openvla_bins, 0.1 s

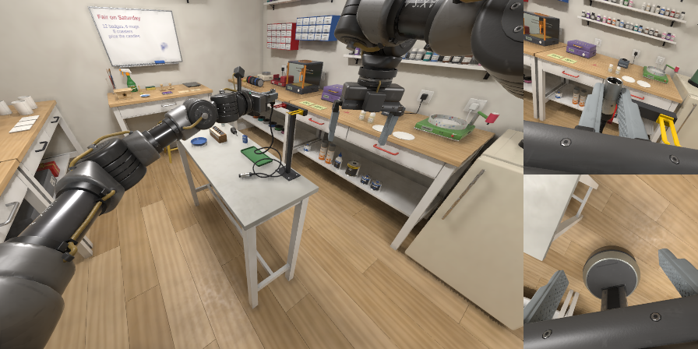R 235 -92 476, 0 81 59, 98 11 -15, 110. L 35 -278 675, 67 -42 61, 74 40 -54, 18. Camera 518, 0 -81 -59

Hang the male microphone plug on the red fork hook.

128 128 128 128 128 128 255 133 127 131 128 128 128 1
